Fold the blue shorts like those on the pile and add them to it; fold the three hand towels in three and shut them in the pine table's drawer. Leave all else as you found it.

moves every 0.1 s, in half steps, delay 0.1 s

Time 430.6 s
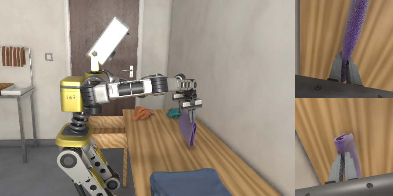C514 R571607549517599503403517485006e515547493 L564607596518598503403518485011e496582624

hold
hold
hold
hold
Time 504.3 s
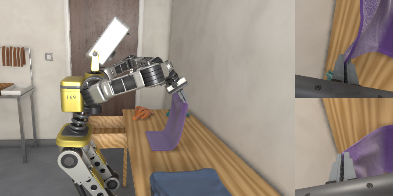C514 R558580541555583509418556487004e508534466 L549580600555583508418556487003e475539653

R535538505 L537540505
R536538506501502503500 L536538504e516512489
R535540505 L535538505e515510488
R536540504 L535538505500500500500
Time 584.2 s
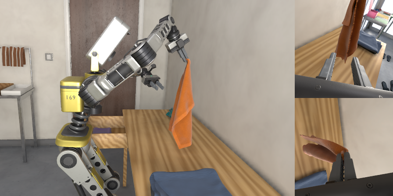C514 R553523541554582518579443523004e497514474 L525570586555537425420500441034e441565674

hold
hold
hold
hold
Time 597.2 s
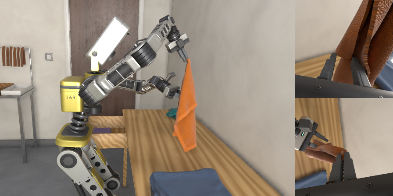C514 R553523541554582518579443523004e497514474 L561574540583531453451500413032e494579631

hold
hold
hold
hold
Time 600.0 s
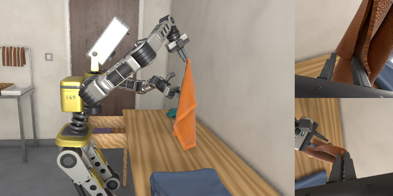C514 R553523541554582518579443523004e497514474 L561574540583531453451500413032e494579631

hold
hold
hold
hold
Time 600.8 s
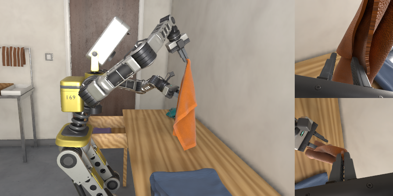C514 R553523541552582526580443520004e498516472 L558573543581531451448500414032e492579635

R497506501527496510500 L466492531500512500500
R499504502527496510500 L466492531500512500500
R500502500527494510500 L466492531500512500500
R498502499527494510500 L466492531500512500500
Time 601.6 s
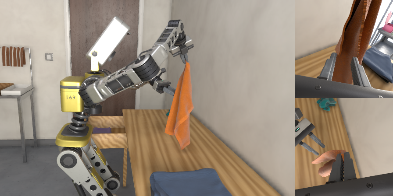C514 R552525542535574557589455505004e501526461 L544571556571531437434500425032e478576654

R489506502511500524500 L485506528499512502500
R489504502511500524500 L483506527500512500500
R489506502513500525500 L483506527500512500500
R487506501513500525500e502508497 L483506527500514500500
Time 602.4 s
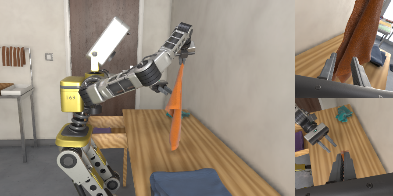C514 R547527542508570571599489500004e503531461 L537573568558531425421500439032e462571666

R489504502511500524500 L483506527500512500500e468488517
R490504501503500525500 L490506522500514500500
R493502500496500528500 L498504515500514500500
R496504500492500528500 L500506512502514501500
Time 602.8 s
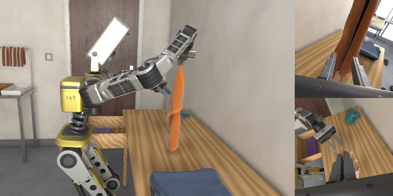C514 R545528543495568573600508500004e505532462 L535575573551531420416499446032e457570668

R496504500492500528500 L501504513500514500500
R493502500492502528500 L499506513500514500500
R493502500491502530500 L499506513500514500500
R494502498491500530500 L500504512500514500500
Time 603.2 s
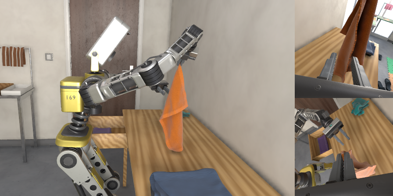C514 R543528542481571568596528498004e506530469 L534576575542531415410499455032e457573668

R496502500492500528500 L501506513500514500500
R494502498492500528500 L500506514500514500500
R493500500492500528500 L499504513500514500500
R493500500492500528500 L499504513500514500500
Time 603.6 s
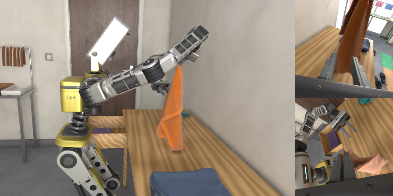C514 R542528542466569564588547495004e508529477 L534577578533531411406499465032e458576667

R496502500492500528500e500490538 L501506513500514500500
L500502507
R498498499498500506500
hold
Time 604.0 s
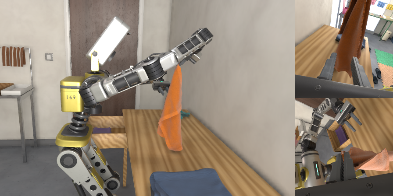C514 R541529542457567561581558493004e508528482 L534577580527531409404499471032e459577666

hold
hold
hold
R500500500
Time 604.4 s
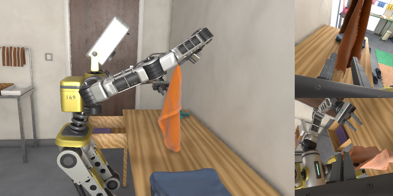C514 R541529542457567561581558493004e508528483 L534577580527531409404499471032e459577666

hold
hold
hold
hold
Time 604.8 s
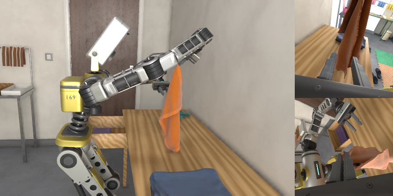C514 R541529542457567561581558493004e508528482 L534577580527531409404499471032e459577666

hold
hold
hold
hold
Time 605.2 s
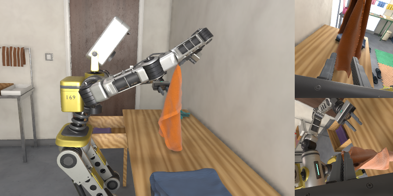C514 R541529542457567561581558493004e508528482 L534577580528531409404499471032e459577666

hold
hold
hold
hold
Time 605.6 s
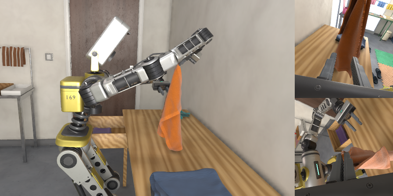C514 R541529542457567561581558493004e508528482 L534577580527531409404499471032e459577666

hold
hold
hold
hold
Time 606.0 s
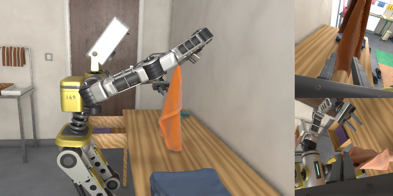C514 R541529542457567561581558493004e508528482 L534577580527531409404499471032e459577666

hold
hold
hold
hold
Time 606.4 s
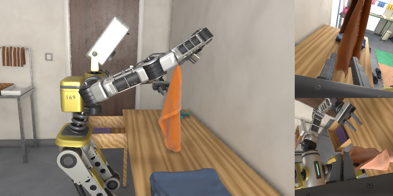C514 R541529542457567561581558493004e508528482 L534577580527531409404499471032e459577666

hold
hold
hold
hold
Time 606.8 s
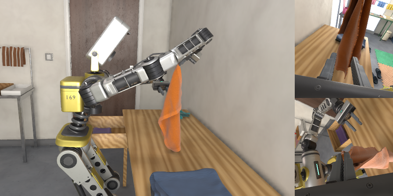C514 R541529542457567561581558493004e508528482 L534577580527531409404499471032e459577666

hold
hold
hold
hold
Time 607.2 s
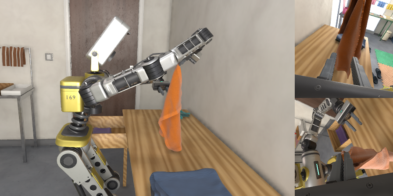C514 R541529542457567561581558493004e508528482 L534577580527531409404499471032e459577666

hold
hold
hold
hold
L517498485501510498497
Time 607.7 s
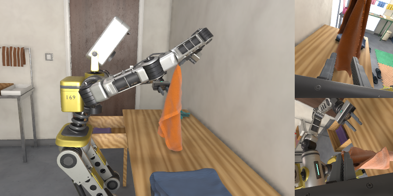C514 R541529542457567561581558493004e508528482 L534577580527531409404499471032e459577666

L535496468501518498500e563504464
L543496459502520501500e574500455
L541494458502520501500e570500450
L540494459501520498500e569498444
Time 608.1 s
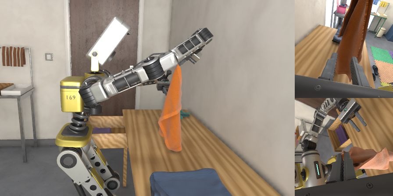C514 R542529542457567561581558493004e508528483 L541576573516532407401500483029e474577657

L539496461501518498500
L533498464503514499500
L523500465503512499500
L519502467502510501500
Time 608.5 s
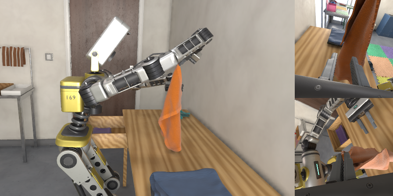C514 R541529542457567561581558493004e508528483 L549576564503533406400501497029e485576646

L519504467502510501500
L519504467503510499500
L516504467501510498500
L509504470
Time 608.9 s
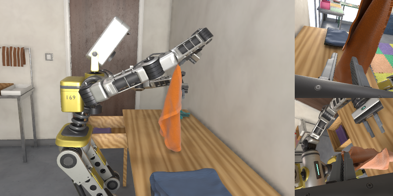C514 R541529542457567561581558493004e508528483 L553576558496534406400500504029e492575636

L503506473
L500508474
L499510476
L499510476
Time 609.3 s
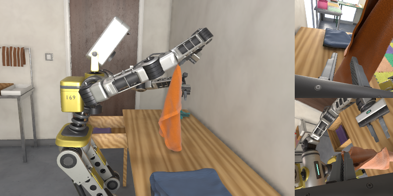C514 R541529542457567561581558493004e508528483 L554578552495534406400501506029e493576633

L500508474e506496490
L499510471
L502510468
L501512465
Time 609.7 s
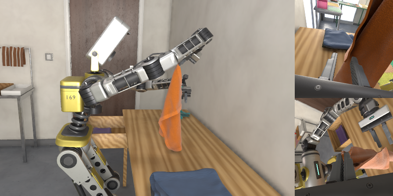C514 R541529542457567561581558493004e508528482 L554580546495534406400501506029e495576630

L502510468
L498506480
hold
hold
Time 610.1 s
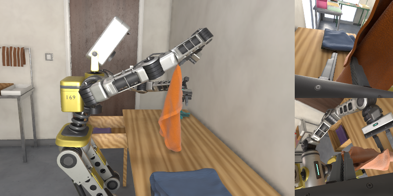C514 R541529542457567561581558493004e508528482 L554582540495534406400500506029e496577628

hold
L500500500
hold
hold
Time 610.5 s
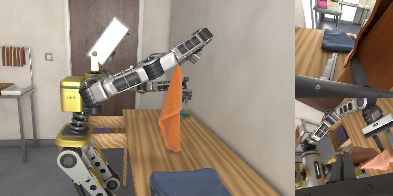C514 R541529542457567561581558493004e508528482 L554582541495534406400501506029e496577628

hold
hold
hold
hold
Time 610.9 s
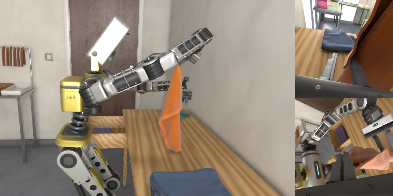C514 R541529542457567561581558493004e508528482 L554582541495534406400501506029e496577628

hold
hold
hold
hold
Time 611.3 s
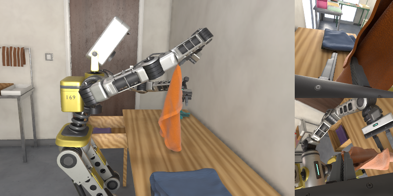C514 R541529542457567561581558493004e508528482 L554582541495534406400501506029e496577628

hold
hold
hold
hold
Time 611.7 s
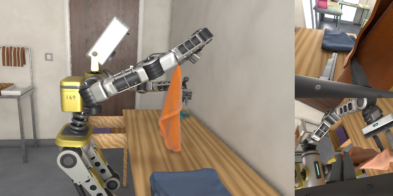C514 R541529542457567561581558493004e508528482 L554582541495534406400501506029e496577628

hold
hold
hold
hold
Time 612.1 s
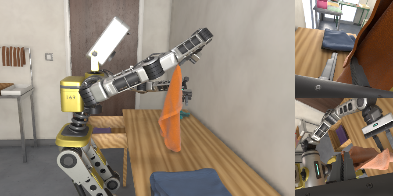C514 R541529542457567561581558493004e508528482 L554582541495534406400501506029e496577628

hold
hold
hold
hold
hold
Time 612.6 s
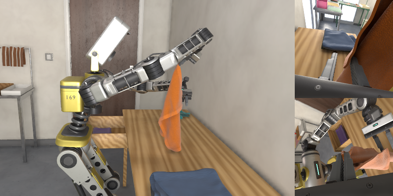C514 R541529542457567561581558493004e508528482 L554582541495534406400501506029e496577628

hold
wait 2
L499502494
L500504488502500501471
L499504490
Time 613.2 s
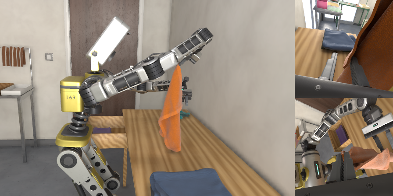C514 R541529542457567561581558493004e508528482 L554582540495534406400501506029e496577627

hold
hold
hold
hold
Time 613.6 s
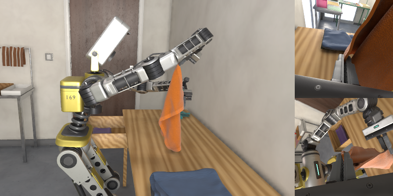C514 R541529542457567561581558493004e508528482 L554582539495535406400500506003e496577627

hold
hold
R500500500501500498500 L499500502
R500500500503496488500 L496496510503498499500
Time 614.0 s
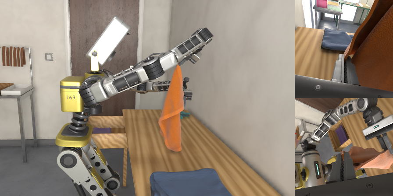C514 R541529542458567561581558493004e508528482 L554582539495535406400500506003e496577627

R499500497506492475500 L493494519506496499500
R497498498507490471500 L491494525507496497500
R497498498508490469500 L491494525508498495500
R501500498508490469500 L493494526508498495500
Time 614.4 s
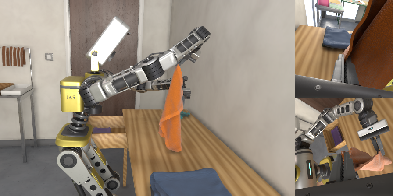C514 R541529542466571562590543500004e507527476 L552581543497538408400501503003e494576632

R499500497508488469500 L491494525508496498500
R498498499508488469500 L491494525508496498500
R498498499508490469500 L492494523508496495500e487484527
R499498497509490470500 L492494523508496495500e488482526
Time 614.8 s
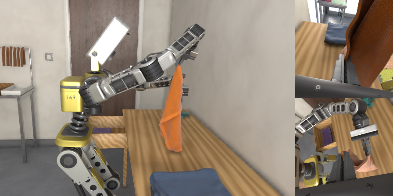C514 R541528542477574564597521510004e505528469 L550580549501544410400504501003e492573638

R499498497508488469500 L493494526508496495500
R499498497508488469500 L493492526509496496500
R498498499508490469500 L491492525508496498500
R499498497508490469500 L492494523507496497500
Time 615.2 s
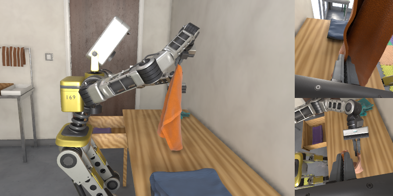C514 R541528541489573567598498519004e504529463 L548578554505550413400506498003e489570643

R498496499508488469500 L492494523508496495500
R500496500508488469500 L493492526508496495500
R498498499508488469500 L491494525509496496500
R495500497500488469500 L488492523509496496500
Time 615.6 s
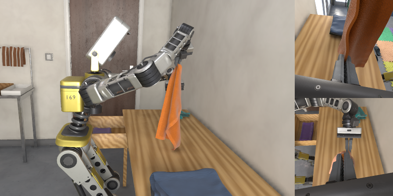C514 R541528541500571571593474526004e502532457 L547577559509554416401509496003e486568647

R492502495490486470500 L485488519509496496500
R488502497486484470500 L484486521510494495500
R489502498486482470500 L484486521510494495500
R490500496488484471500 L485486519510496495500
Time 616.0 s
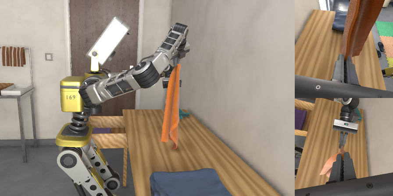C514 R539528540508574567581456538003e501531456 L543575564513560421401513493003e483564651

R489502495488484471500 L485486519510496495500e487472517
R489502495487484468500 L485486519510494495500e485472516
R490500496487484468500 L483486520511494498500
R490500496486484470500 L483486520511494498500
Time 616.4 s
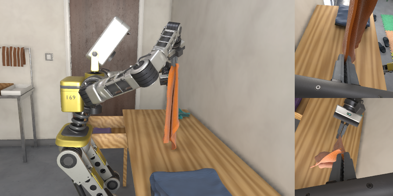C514 R536528539519577561562442553003e499529455 L540571569518566428402517490003e479559654

R490502496486482470500 L485486519510496495500
R490500496488482471500 L484488521510496495500
R490500496488484471500 L484486521510494495500
R490500496486484470500 L485486519510494495500
